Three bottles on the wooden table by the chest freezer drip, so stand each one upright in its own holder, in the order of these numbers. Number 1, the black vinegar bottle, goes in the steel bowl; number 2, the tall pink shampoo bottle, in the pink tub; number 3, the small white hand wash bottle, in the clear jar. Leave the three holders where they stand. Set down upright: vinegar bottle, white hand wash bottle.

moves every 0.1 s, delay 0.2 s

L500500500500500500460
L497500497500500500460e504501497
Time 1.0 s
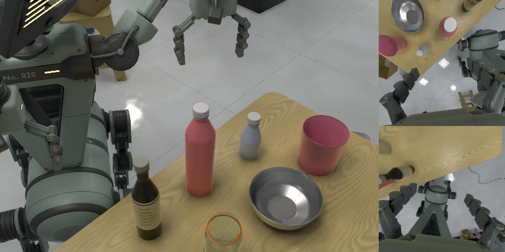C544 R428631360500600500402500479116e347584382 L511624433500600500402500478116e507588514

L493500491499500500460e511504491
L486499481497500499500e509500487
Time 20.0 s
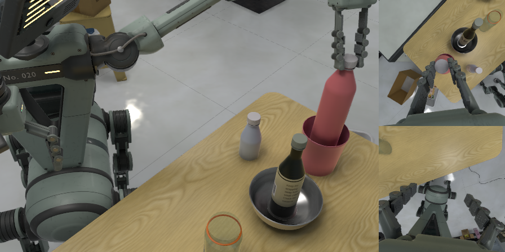C544 R428631360500600500402500479116e347584382 L585625430508591460402499479031e530613506

L499517501e498505507
L499511500e499504504
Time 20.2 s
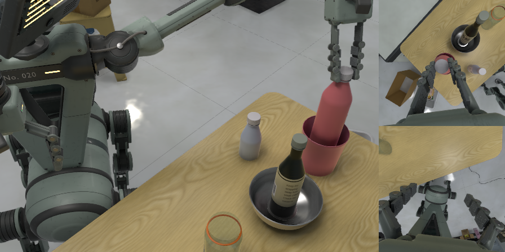C544 R428630360500600500402500478116e347584382 L585632430508591460402499479031e530618509

L500506501e499503503
L500504501
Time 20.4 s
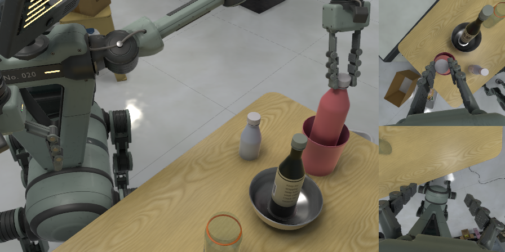C544 R428631360500600500402500479116e347584382 L585636430508591460402499479031e530620511

hold
hold
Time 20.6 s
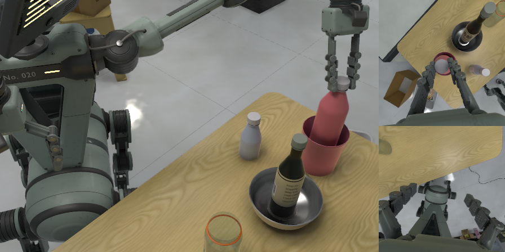C544 R428631360500600500402500479116e347584382 L585638430508591460402499479031e530620511

hold
hold
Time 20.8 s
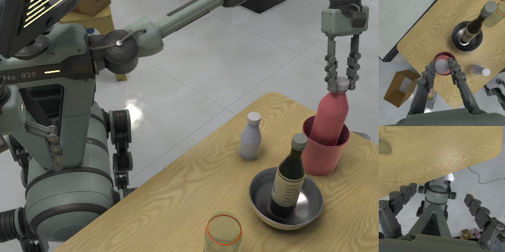C544 R428631360500600500402500479116e347584382 L585638430508591460402499479031e530620512

L500500500500500500538
hold
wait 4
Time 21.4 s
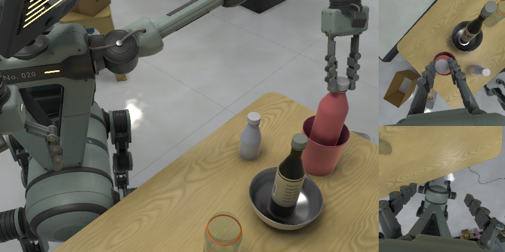C544 R428631360500600500402500479116e347584382 L585638430508591460402499479032e530621511

hold
hold
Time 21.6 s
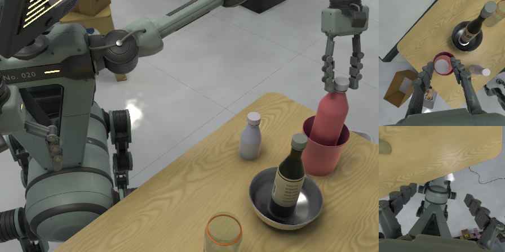C544 R428631360500600500402500479116e347584382 L585638430508591460402499479052e530621511

hold
hold
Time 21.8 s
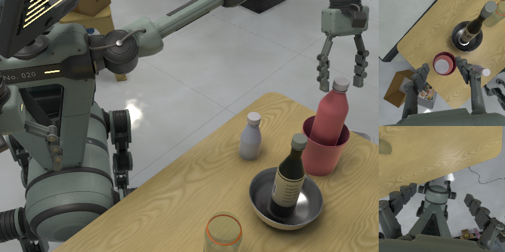C544 R428631360500600500402500479116e347584382 L585638430508591460402499479069e530621511

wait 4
L500494501
L499486503
L494477506
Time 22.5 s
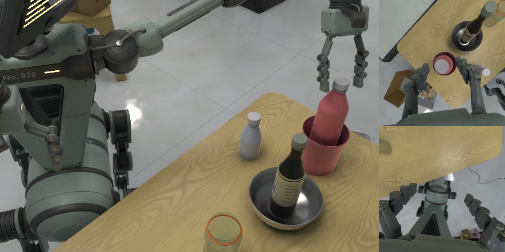C544 R428631360500600500402500479116e347584382 L585638430508591460402499479070e530621511

L486472508501500500500
L473478509502500500500
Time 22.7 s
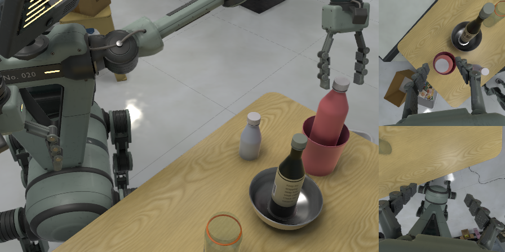C544 R428631360500600500402500479116e347584382 L585636431508591460402499479070e530620511

L462490509504500500500
L456505510505500501500e484497523
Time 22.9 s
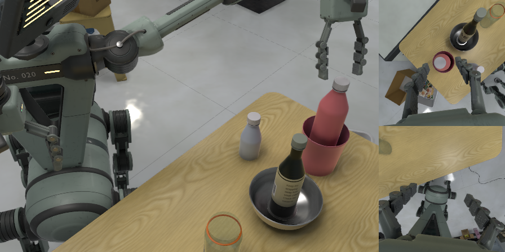C544 R428631360500600500402500479116e347584382 L582629433508592461402499479070e529618511

L455518509505500502500e484502524
L458529507505500502500e484505523
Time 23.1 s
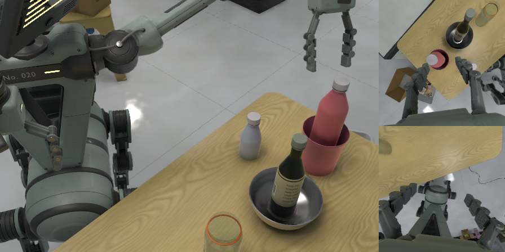C544 R428631360500600500402500479116e347584382 L574627435508593464402500479070e526616514

L462536506506500502500
L466539506506500502500
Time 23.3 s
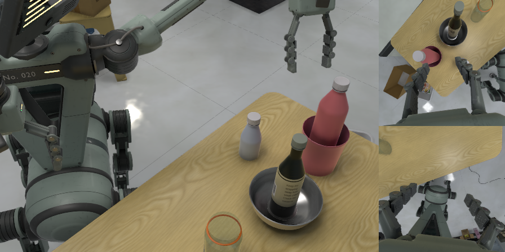C544 R428631360500600500402500479116e347584382 L564630437508594467402501479070e522616520

L469541506506500502500
L471540505505500502500
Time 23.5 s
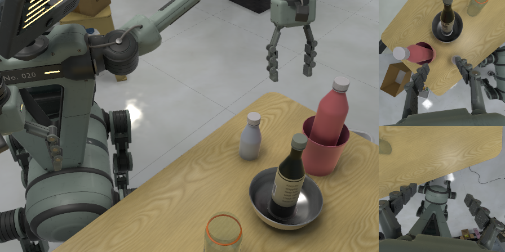C544 R428631360500600500402500479116e347584382 L556638438507595471402501478070e519618525

L474536505504500502500
L482527504503500502500
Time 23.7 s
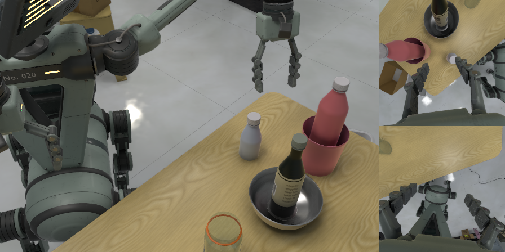C544 R428630360500600500402500479116e347584382 L549647439507597475402501478070e516619528

L489517502
L495507501
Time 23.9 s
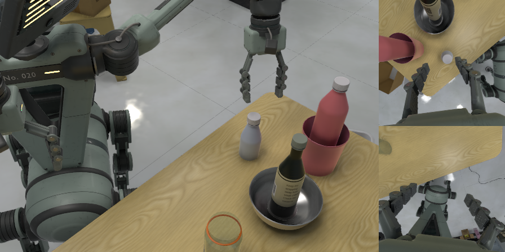C544 R428631360500600500402500479116e347584382 L543655440506597478402501478070e514620531

L498501501
hold
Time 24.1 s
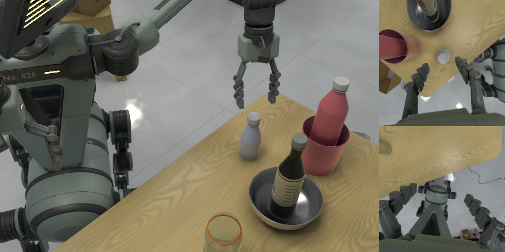C544 R428631360500600500402500479116e347584382 L540659441505598480402500478070e513620532

hold
L501507498
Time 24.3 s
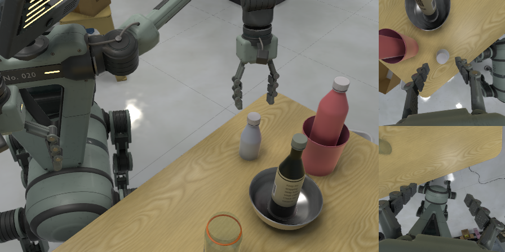C544 R428631360500600500402500479116e347584382 L540660441505598480402500478070e512620532

L501514496
L501522495
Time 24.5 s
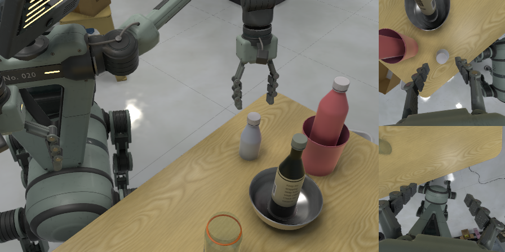C544 R428631360500600500402500479116e347584382 L540660441505598480402500478070e512620533

L501525495500501500482
L501520496
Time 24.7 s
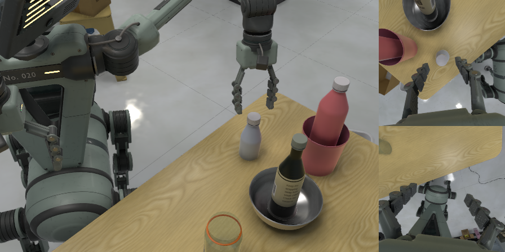C544 R428631360500600500402500479116e347584382 L540664440504598480402500478070e513621532

L501513497
L500506498
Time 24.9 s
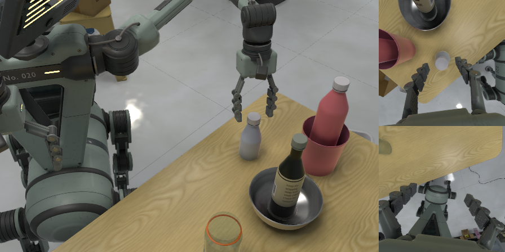C544 R428630360500600500402500479116e347584382 L540670439504598480402500479070e513621532

hold
hold
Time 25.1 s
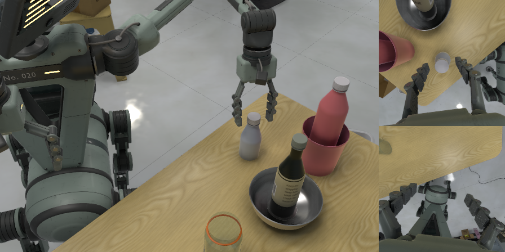C544 R428630360500600500402500479116e347584382 L541672438504598480402500479067e514622532

L500499500500500500473
hold
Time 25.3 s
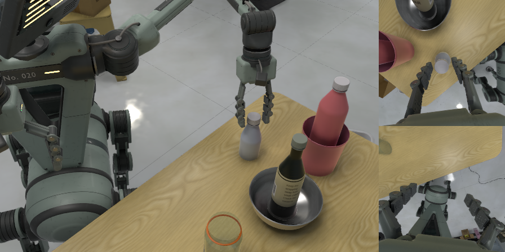C544 R428630360500600500402500479116e347584382 L541672438504598480402500479051e514622532

hold
hold
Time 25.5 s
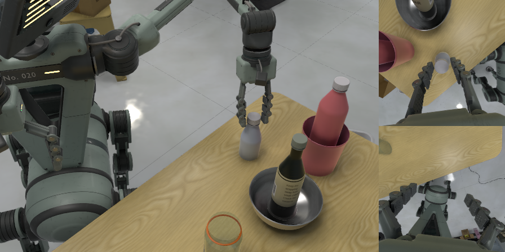C544 R428631360500600500402500479116e347584382 L540672438504598480402500479041e514622532

hold
hold
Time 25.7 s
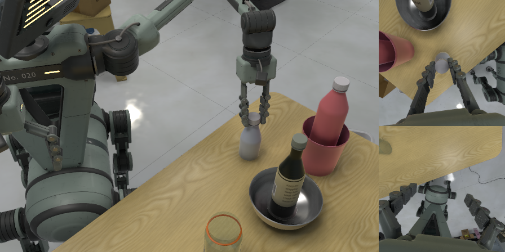C544 R428631360500600500402500479116e347584382 L541672438504598480402500479032e514622532

L500500500500500500491
hold
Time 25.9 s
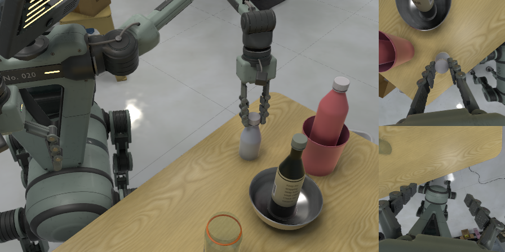C544 R428631360500600500402500479116e347584382 L541672438504598480402500479032e514622532

hold
hold
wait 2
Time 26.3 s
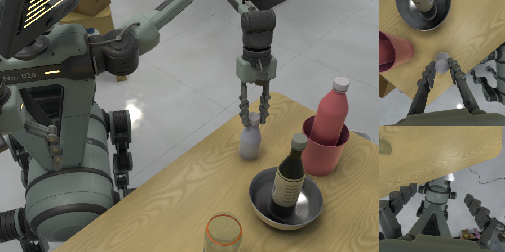C544 R428631360500600500402500479116e347584382 L541672438504598480402500479031e514622532

hold
L500496500
L500489500
L499479496
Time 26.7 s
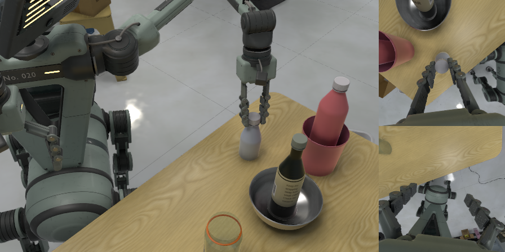C544 R428631360500600500402500479116e347584382 L541672438504598480402500479031e514622532

L497471490
L493465480
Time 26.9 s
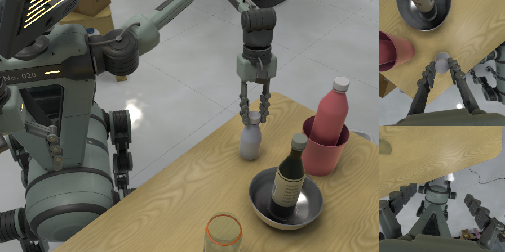C544 R428631360500600500402500479116e347584382 L541670438504598480402500479031e514621532

L490464469
L488467462
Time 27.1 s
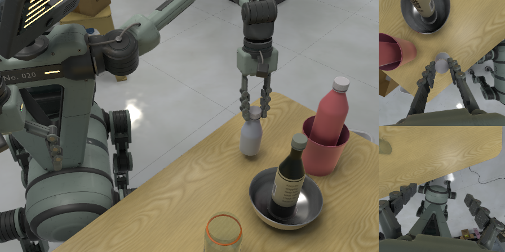C544 R428630360500600500402500479116e347584382 L540664436504598480402500479031e516620529

L487471459500500500500
L488477462
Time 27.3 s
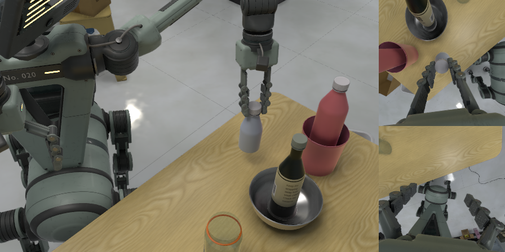C544 R428630360500600500402500479116e347584382 L538655430504598480402500479031e521619523

L489482467
L490484470
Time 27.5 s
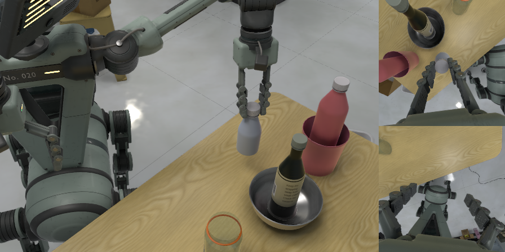C544 R428631360500600500402500479116e347584382 L535649421504598481402500479031e528619512

L490486469e502478476
L490487468e489457484
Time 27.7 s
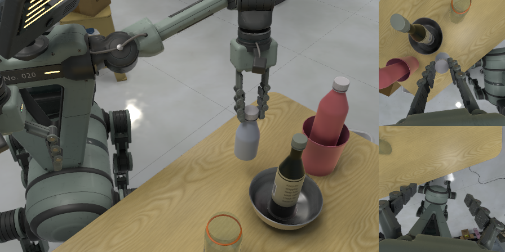C544 R428631360500600500402500479116e347584382 L533645414504598481402500479031e533619503

L489487466e486454482
L487488460e486458473
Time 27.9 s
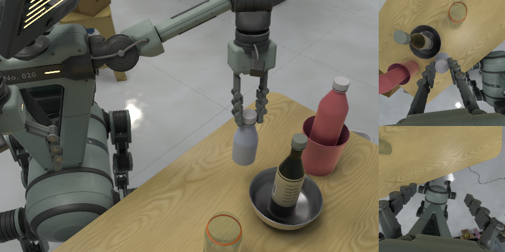C544 R428631360500600500402500479116e347584382 L531643407504598481402500479031e534615497

L485490453
L483493449
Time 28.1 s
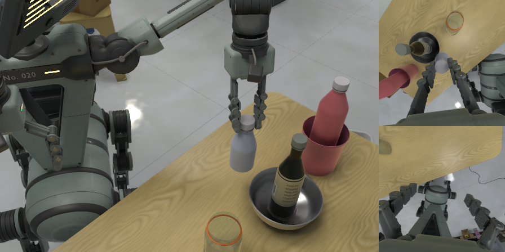C544 R428630360500600500402500479116e347584382 L528640400504598482402500478031e531604492

L483495449
L485497454
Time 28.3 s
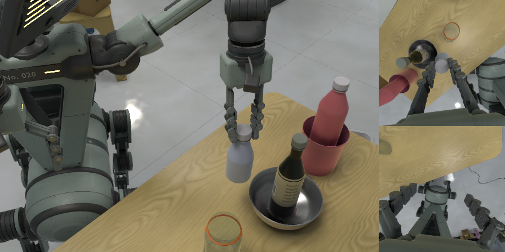C544 R428631360500600500402500479116e347584382 L525638390504598482402500478031e528595484

L487498460
L491498471
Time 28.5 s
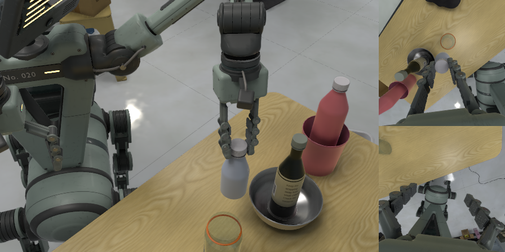C544 R428631360500600500402500479116e347584382 L522638379504598482402500478031e524589474

L494498481e496498484
L497497490e502503491
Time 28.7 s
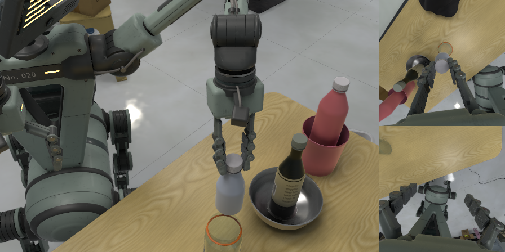C544 R428631360500600500402500479116e347584382 L519638370504598482402500478031e522585466

L498498495e503504496
hold
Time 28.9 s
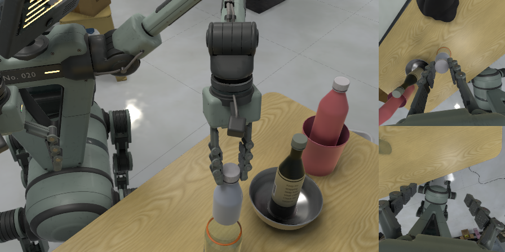C544 R428631360500600500402500479116e347584382 L517638365504598481402500479031e521585462

L500499500
hold
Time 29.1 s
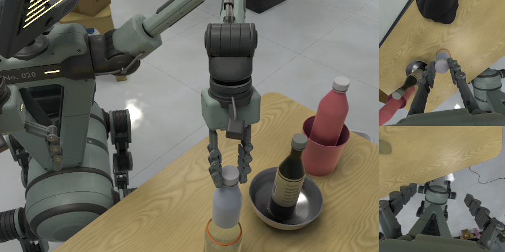C544 R428630360500600500402500479116e347584382 L517637364504598480402500479031e521586460

hold
L500504500499500500500
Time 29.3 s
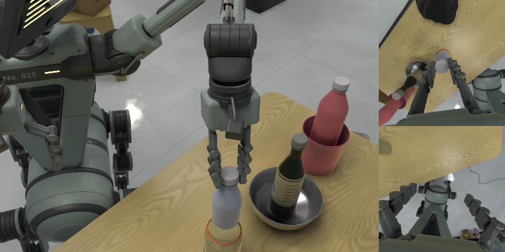C544 R428631360500600500402500479116e347584382 L517637364504598480402500479031e521586460

L500509500
L501514500
L501518500
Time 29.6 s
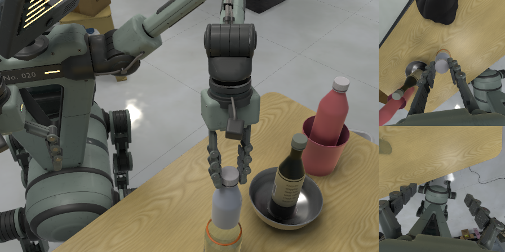C544 R428631360500600500402500479116e347584382 L517638364504598480402500479031e522586461

L500522500
L500524500
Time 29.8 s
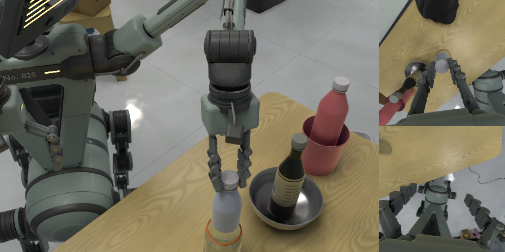C544 R428631360500600500402500479116e347584382 L517641364504598479402500479031e523587461

L500531500500500501500
L500538500
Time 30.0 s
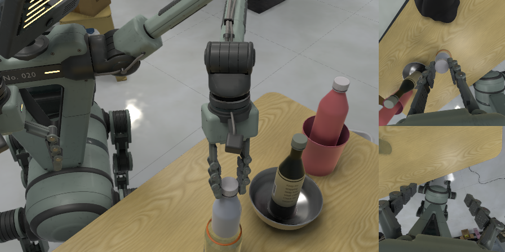C544 R428631360500600500402500479116e347584382 L517646364504598479402500479031e524589461

L500538500
L500532500
